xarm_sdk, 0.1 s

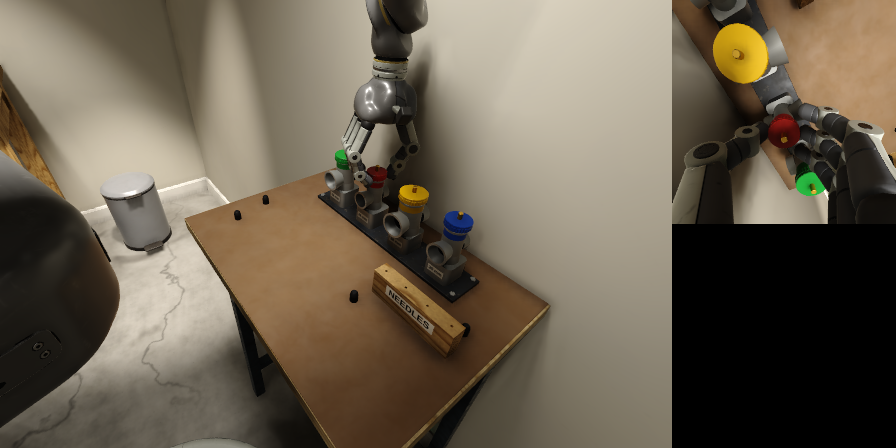R 661 -4 136, -4 -1 -100, -70 72 2, 37, tips 0 -31 176, 30 26 178, 0 29 178, -30 27 178. Camera 118 -279 458, 65 45 -61, 58 -81 3
arm.set_servo_cartesian([660.8, -3.7, 136.1, 178.9, -2.1, -135.6])
arm.set_gripper_position(205)
arm.move_thumb(0.0, -30.9, 175.8)
arm.move_index(30.3, 25.9, 177.5)
arm.move_middle(0.0, 29.1, 178.2)
arm.move_ring(-30.3, 26.5, 177.7)

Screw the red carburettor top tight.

arm.set_servo_cartesian([660.9, -4.0, 135.9, 178.9, -2.1, -137.6])
arm.set_gripper_position(106)
arm.move_thumb(0.0, -2.3, 164.3)
arm.move_index(30.3, 13.0, 173.9)
arm.move_middle(0.0, 12.5, 173.3)
arm.move_ring(-30.3, 14.8, 174.1)
